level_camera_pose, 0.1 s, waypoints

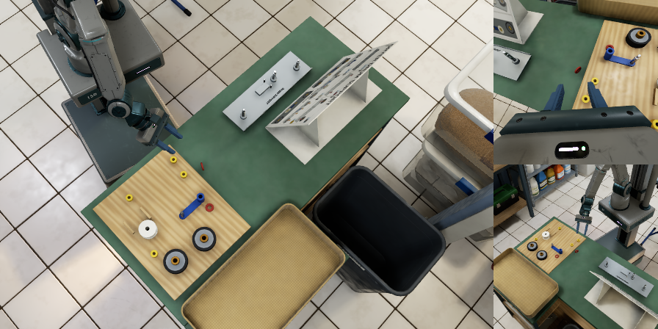R -178 1369 566, 64 73 -25, -37 1 -93, 46. Base. Camera 1486, 4 94 34, 100 -4 0
R456842391564573475463501407046 B500500500

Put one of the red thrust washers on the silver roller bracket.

R462849390563574476464500407046
